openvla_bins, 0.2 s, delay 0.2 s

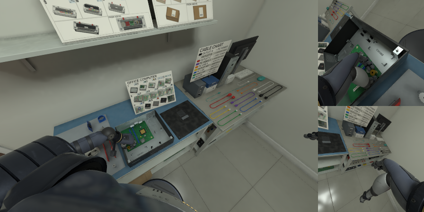R 513 148 338, 0 65 76, 37 -71 60, 96, tips 15 -12 123, 21 106 124, 4 106 125, -13 107 122, -28 104 102. L -210 284 734, -20 69 70, -93 9 -35, 21, tips 15 -28 124, 24 -64 124, 6 -64 124, -10 -41 59, -22 -41 52. Base. Camera 788, 0 -65 -76

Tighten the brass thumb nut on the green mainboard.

128 128 128 128 128 128 255 128 128 128 128 128 128 128 128 128 128 128 128 128 128 128 128 128 128 127 71 61 62 128 128 128 128 127 128 128 127 128 128 127 129 128 128 129 128 128 128
